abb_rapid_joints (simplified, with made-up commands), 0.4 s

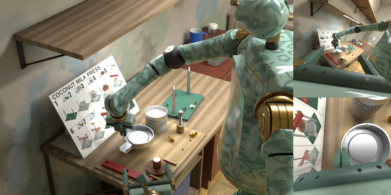R joints 68 27 -99 58 95 -92 -11, 507 -303 71, -6 -33 -94, -98 20 -1, 3. L joints 3 51 -3 107 -69 79 -98, 380 224 342, 16 -98 -7, -99 -16 5, 110. Torso joints 506. Base. Camera 322 1128 1175, 5 -84 -54, -100 -5 -2
T_ROB_R: MoveAbsJ [68.0,26.7,-99.3,57.7,95.0,-91.6,-11.2], v10, fine, tool0;
T_ROB_R: g_MoveTo 3.3;
T_ROB_L: MoveAbsJ [2.8,50.9,-3.4,106.7,-68.9,78.9,-97.9], v10, fine, tool0;
T_ROB_L: g_MoveTo 110.0;
Set_torso [506.0];
Set_base [0.0,0.0,0.0];

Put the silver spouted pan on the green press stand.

T_ROB_R: MoveAbsJ [77.0,40.7,-100.8,85.4,97.4,-100.3,-10.5], v300, fine, tool0;
T_ROB_R: g_MoveTo 0.0;
T_ROB_L: MoveAbsJ [2.7,50.9,-3.3,106.8,-68.9,78.8,-97.9], v10, fine, tool0;
Set_base [0.0,0.1,0.0];
